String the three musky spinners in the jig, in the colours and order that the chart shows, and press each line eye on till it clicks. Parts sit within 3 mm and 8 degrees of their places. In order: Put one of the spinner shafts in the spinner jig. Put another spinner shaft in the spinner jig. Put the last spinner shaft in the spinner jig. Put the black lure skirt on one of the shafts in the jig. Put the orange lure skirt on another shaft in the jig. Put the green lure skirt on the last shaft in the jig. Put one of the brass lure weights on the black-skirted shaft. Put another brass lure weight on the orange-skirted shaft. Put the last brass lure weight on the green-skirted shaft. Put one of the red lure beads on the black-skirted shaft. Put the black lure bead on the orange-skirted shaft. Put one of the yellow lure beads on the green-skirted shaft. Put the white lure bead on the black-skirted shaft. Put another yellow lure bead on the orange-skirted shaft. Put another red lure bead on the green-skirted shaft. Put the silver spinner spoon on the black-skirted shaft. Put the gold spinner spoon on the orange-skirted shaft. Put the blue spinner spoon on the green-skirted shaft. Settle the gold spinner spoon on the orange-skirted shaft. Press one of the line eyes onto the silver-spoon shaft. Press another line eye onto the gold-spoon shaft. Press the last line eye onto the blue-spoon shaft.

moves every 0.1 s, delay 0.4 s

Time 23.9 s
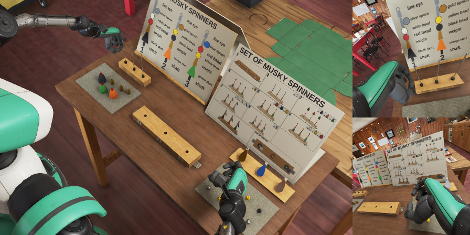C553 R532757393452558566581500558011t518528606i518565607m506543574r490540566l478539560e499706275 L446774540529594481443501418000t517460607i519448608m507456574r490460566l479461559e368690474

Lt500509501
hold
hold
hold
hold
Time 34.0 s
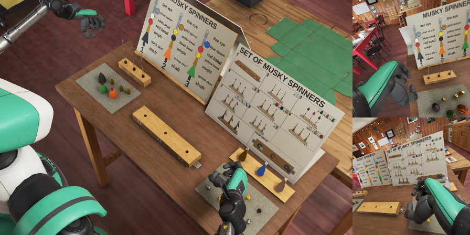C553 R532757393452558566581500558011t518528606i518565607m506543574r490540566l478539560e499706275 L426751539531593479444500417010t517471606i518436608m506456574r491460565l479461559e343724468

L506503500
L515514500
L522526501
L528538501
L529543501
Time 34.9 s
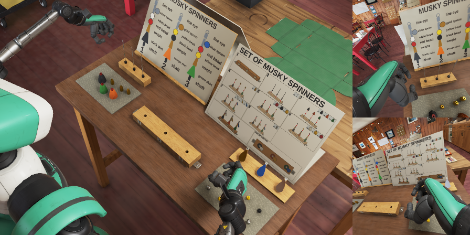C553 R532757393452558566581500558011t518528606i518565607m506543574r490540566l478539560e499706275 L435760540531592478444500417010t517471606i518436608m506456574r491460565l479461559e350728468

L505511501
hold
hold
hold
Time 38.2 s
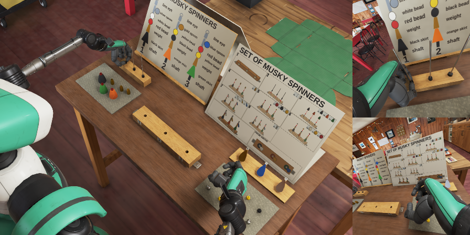C553 R532757393452558566581500558011t518528606i518565607m506543574r490540566l478539560e499706275 L450788539531593479444500417001t518465605i519444607m506456568r491460560l479460554e365737466

L496473496m500500501l500500501
L491477492m500500503r499499502
L480485483500501500500t500498499l500500502
L472492473
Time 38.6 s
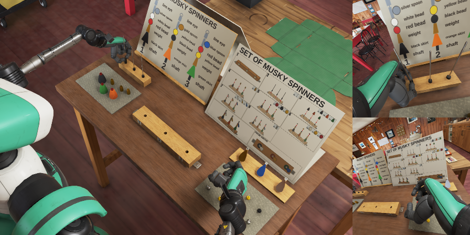C553 R532757393452558566581500558011t518528606i518565607m506543574r490540566l478539560e499706275 L450782538531593479443500418001t518465606i519443608m506456564r491459557l479459552e364736466

L472497466t500497498i501503498m500500499
L480497462499502500500t500496498i501504498r500500498l501500499e458486492
L499498460m500499498r500499498l500499498
L516499459499502500500t500496498i500505497m500499498r500499497
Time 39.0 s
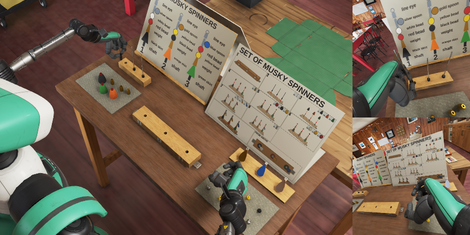C553 R532757393452558566581500558011t518528606i518565607m506543574r490540566l478539560e498706275 L444774533531593479443501418001t518466606i519443608m506456567r490458559l478459554e356734467

L530501459499502500500m500499498l500499498
L536500459t501495498
L538500458499502500500m500500499
L538499457500502500500i501505498
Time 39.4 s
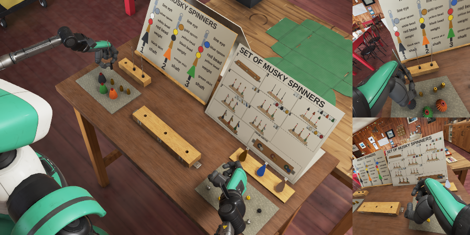C553 R532757393452558566581500558011t518528606i518565607m506543574r490540566l478539560e499706275 L439773518531593479442501419001t518465606i519444608m506455565r490458558l478459552e339730464

L537500457500502500500t500495498
L538499457t500497499i501504499
L537500458500501500500
L538500458500502500500t500498500i500503499m500501502r500500502l501501502
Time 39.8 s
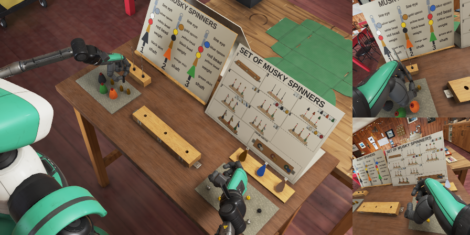C553 R532757393452558566581500558011t518528606i518565607m506543574r490540566l478539560e499706275 L453773501530593477440500420001t518465606i519444607m506455563r490457556l478458551e343734463

L537500458m500501503r500501502
L537499457t500498499m500501503r500501503l501501503
L537499457501501500500m500500503e536510493
L538500458501502500500
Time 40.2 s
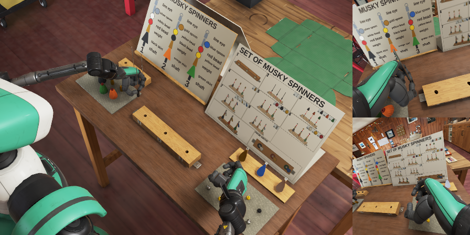C553 R532757393452558566581500558011t518528606i518565607m506543574r490540566l478539560e499706275 L468773483529593477438500421001t518465606i519444608m506455563r490457556l478458551e354742462

L537500458
L536501457500502500500
L535503456
L533506456
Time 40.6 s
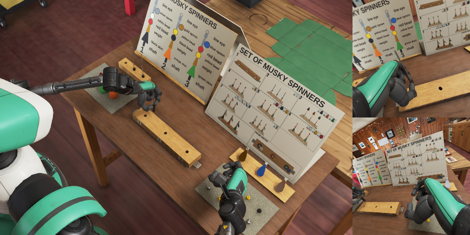C553 R532757393452558566581500558011t518528606i518565607m506543574r490540566l478539560e498706275 L483773465529593477437500423001t518466606i518444608m506456567r490458560l479459554e368747459

L530510456500501499500e531505482
L527512458
L519511467500501500500t500497499
L512508478500501500500i501503498
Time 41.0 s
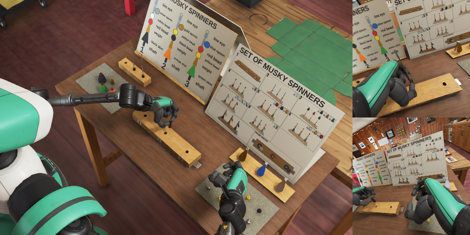C553 R532757393452558566581500558011t518528606i518565607m506543574r490540566l478539560e499706275 L498775447528593476435500424001t518466606i518444608m506456567r490458560l479459554e384751453

L505504490m500500499
hold
Lm500501500
L500500500m500500501
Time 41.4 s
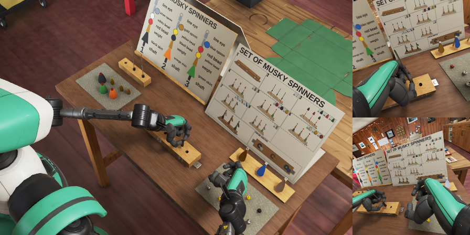C553 R532757393452558566581500558011t518528606i518565607m506543574r490540566l478539560e499706275 L508779432528593475434500425001t518466606i518444608m506456567r490458560l479459554e396753445

hold
L502500499
L503501498
L504501498
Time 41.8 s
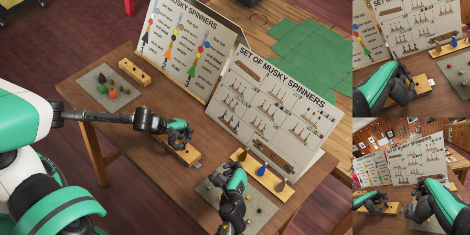C553 R532757393452558566581500558011t518528606i518565607m506543574r490540566l478539560e498706275 L508780430528593475434500425001t517466606i519444608m506456567r490458560l479459554e397753444

L504501498
L504501498
L504502497
L502504499
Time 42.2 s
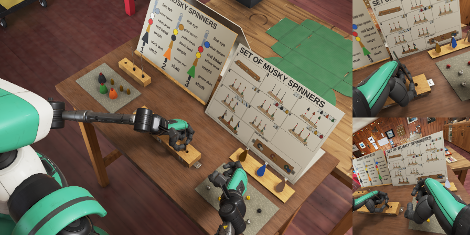C553 R532757393452558566581500558011t518528606i518565607m506543574r490540566l478539560e499706275 L509780430528593475434500425001t517466606i519444608m506456568r490458560l479459554e398753443

L501505500
L500505500
L500505500
L499505500
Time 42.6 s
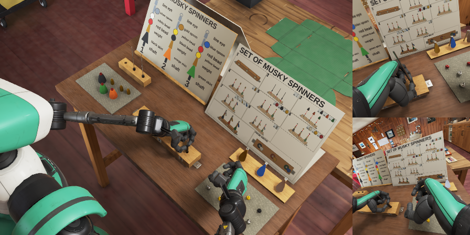C553 R532757393452558566581500558011t518528606i518565607m506543574r490540566l478539560e499706275 L511781429528593475434500425001t517466606i519444608m506456568r490458560l479459554e399753442

L499505500
L500503500
hold
hold
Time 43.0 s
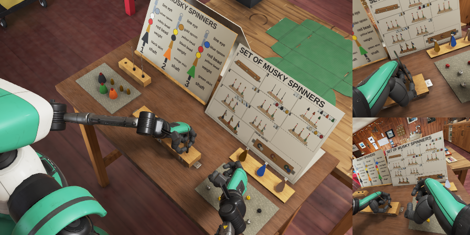C553 R532757393452558566581500558011t518528606i518565607m506543574r490540566l478539560e499706275 L511783429528593475434500425001t517466606i519444608m506456568r490458560l479459554e399754442

hold
L500504500
L499509500
L499511500
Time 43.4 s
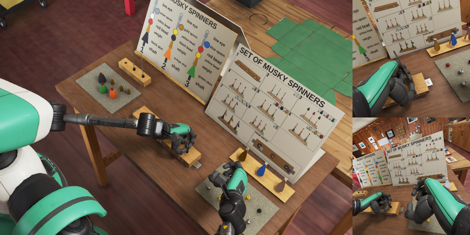C553 R532757393452558566581500558011t518528606i518565607m506543574r490540566l478539560e499706275 L511785429528593475434500425001t517466606i519444608m506456568r490458560l479459554e399754441

L500508500t501498499i500502499
Lt500499500i500501500
Lt500501500i500499500
Lt500502500
Lt500502500i500498500
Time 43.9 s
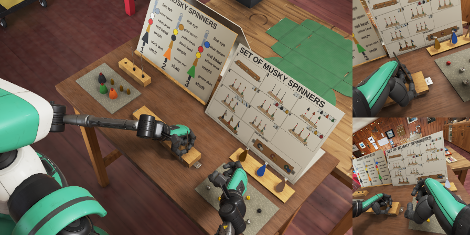C553 R532757393452558566581500558011t518528606i518565607m506543574r490540566l478539560e499706275 L511787429528593475434500425001t517466606i519444608m506456568r490458560l479459554e398755441

Lt500503501i500497500
Lt500505501i499493500m500500501r500500501l500500501
Lt500503500m500500504r500501503l500501502
Lm500501505r500501505l500502503
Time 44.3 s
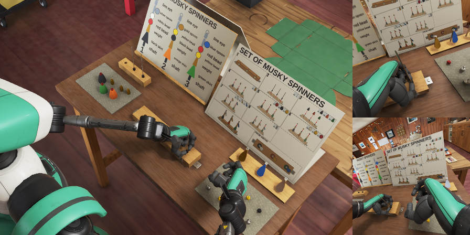C553 R532757393452558566581500558011t518528606i518565607m506543574r490540566l478539560e499706275 L511788429528593475434500425003t518467606i519443608m506456568r490458560l479459554e398755440

Ll501502503
Lm500500503r500500502
Lr500500502l500500502
Lt500499500
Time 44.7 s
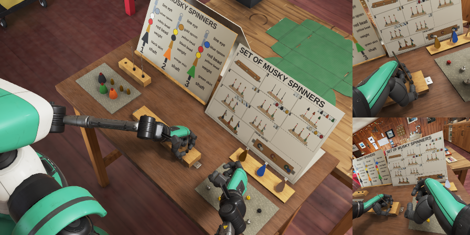C553 R532757393452558566581500558011t518528606i518565607m506543574r490540566l478539560e499706275 L511788429528593475434500425010t518471607i518437608m506456569r490459561l478460555e398755440

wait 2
L496492503
L492484507
L485476515e488494516
L478473523e482493521
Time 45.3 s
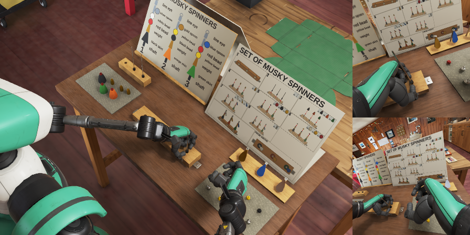C553 R532757393452558566581500558011t518528606i518565607m506543574r490540566l478539560e499706275 L511788429528593475434500425010t518471607i518435608m506456574r490459566l478461559e398755440

L471479533500499500500e473494522
L466489540e466496521
L463496544500498500500e461495520
L462497545e460493518
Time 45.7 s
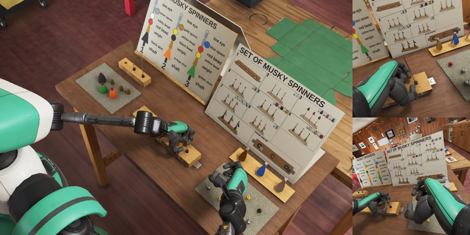C553 R532757393452558566581500558011t518528606i518565607m506543574r490540566l478539560e499706275 L508783432528593475434500425010t518471607i518435608m506456574r490459566l478461559e396754444

L463497545500499500500e460490516
L462497545500499501500e461488515
L462497545499498501500e462487513
L463497546499498500500e462486511
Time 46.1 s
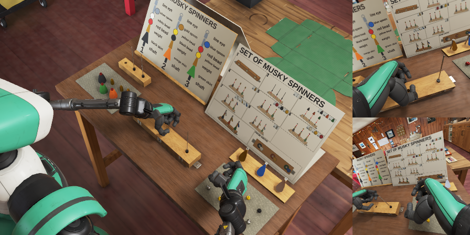C553 R532757393452558566581500558011t518528606i518565607m506543574r490540566l478539560e499706275 L495777447529593476435501424010t518470607i518435608m506456574r490459566l478461559e383752453

L463497546500498500500e463484509
L462497546e465482507
L462497545500498500500e467481506
L463497545
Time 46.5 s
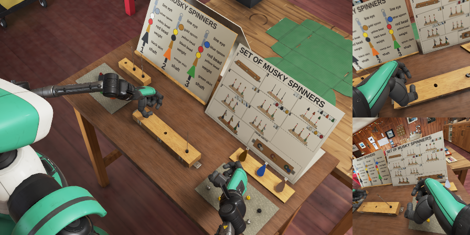C553 R532757393452558566581500558011t518528606i518565607m506543574r490540566l478539560e499706275 L480776466529593477437500423010t518470607i518435608m506456574r490459566l478461559e366748459

L464498545500498500500
L465498547
L468501549499498500500
L473502551
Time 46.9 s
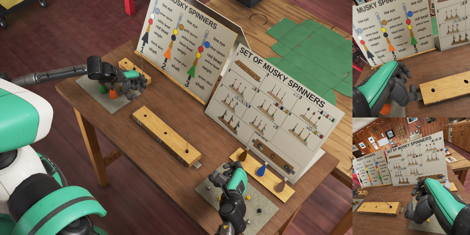C553 R532757393452558566581500558011t518528606i518565607m506543574r490540566l478539560e499706275 L465774485530593478439501421010t518470607i518435608m506456574r490459566l478461559e352740462

L481504551500498500500
L491506549
L508509541500498501500
L522511532
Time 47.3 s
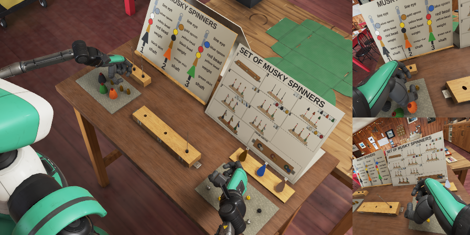C553 R532757393452558566581500558011t518528606i518565607m506543574r490540566l478539560e498706275 L451774504531593478440500420010t518470607i518435608m506456574r490459566l478461559e343734463

L527511520
L523508511
L514504504501499500500
hold
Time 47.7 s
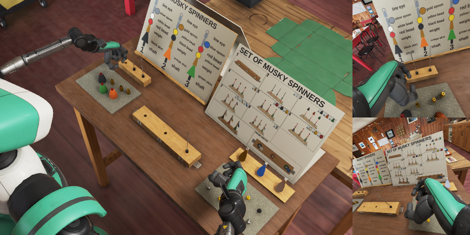C553 R532757393453558566581500558011t518528606i518565607m506543574r490540566l478539560e499706275 L447776524531592478442500418010t518470607i518435608m506456574r490459566l478461559e350735465

L500500500
hold
L501501500
L503505498
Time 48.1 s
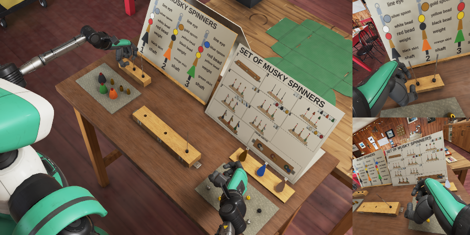C553 R532757393452558566581500558011t518528606i518565607m506543574r490540566l478539560e498706275 L456780530531593478443499418010t518470607i518435608m506456574r490459566l478461559e363736466

L504510497
L505516495
L506519495
L505516496
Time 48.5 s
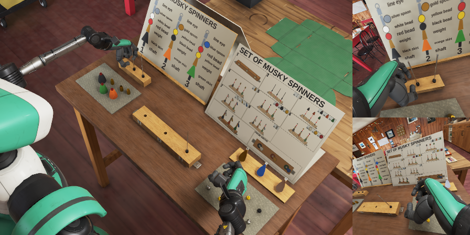C553 R532757393452558566581500558011t518528606i518565607m506543574r490540566l478539560e498706275 L456780530531593479443500418010t518470607i518435608m506456574r490459566l478461559e363737466

L504510498
L502504499
hold
hold
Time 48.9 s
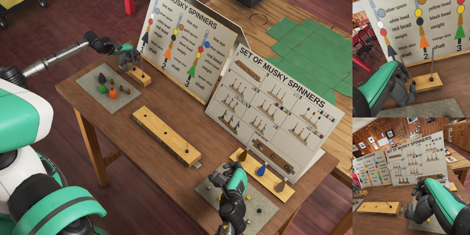C553 R532757393452558566581500558011t518528606i518565607m506543574r490540566l478539560e498706275 L458786529531593479443500418010t518470607i518435608m506456574r490459566l478461559e364739465

Lt500498500i500503500
Lt500496500i500505500
hold
Lt500497500i501505500
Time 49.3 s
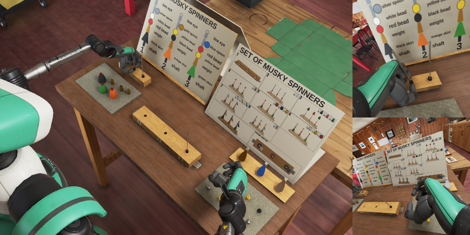C553 R532757393452558566581500558011t518528606i518565607m506543574r490540566l478539560e499706275 L459788528531593479443500418009t518470606i518435608m506456574r490459566l478461559e365740465

Lt500498500i501505500
Lt500498500i501505500
Lt500501500i500502500
Lt500500499i500501499
Lt500497498i500503498m500500497r500500497l501499498
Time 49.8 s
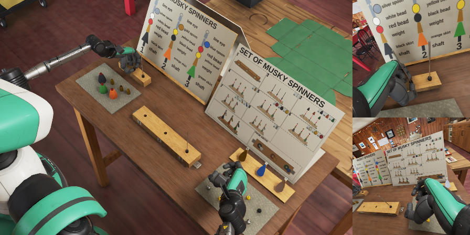C553 R532757393452558566581500558011t518528606i518565607m506543574r490540566l478539560e499706275 L459788528531593479443500418003t518467606i518440608m506456574r490459566l478461559e365740465

Lt500496498i500504498
Lt500495498i500505498m500500497r500500497l501499497
Li501505498m500500497r500500497
Lt500495498m500500497l500500498
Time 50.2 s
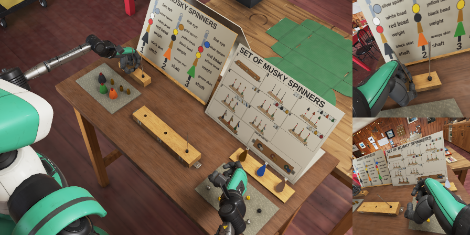C553 R532757393452558566581500558011t518528606i518565607m506543574r490540566l478539560e498706275 L459788528531593479443500418002t518467606i519443608m506456574r490459566l478461559e366740465

Lm500500497r500500497l500500498
Lm500500497r500500497l500500498
L499500500
L499493500m500500497r500499497l500499498
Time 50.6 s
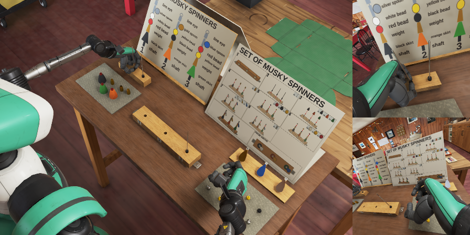C553 R532757393452558566581500558011t518528606i518565607m506543574r490540566l478539560e498706275 L460788528531593479443500418001t518466606i519443607m507456570r490459562l479460556e366740465

L499485500
L500475500t501496499m500500497l500499498
L499472499t500498499i500504498m500499498r500499499
L495473495t500499500i500503499m500499501r500499500l501500500e488489504
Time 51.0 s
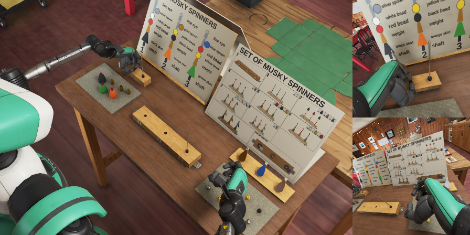C553 R532757393452558566581500558011t518528606i518565607m506543574r490540566l478539560e499706275 L459788528531593479443500418001t518465606i519443608m507456566r490459559l479460554e365740465

L489478490m500500503r500500502l501500502
L478486479500501500500t500498499
L469494469500502500500l500501502
L473497462i501503498
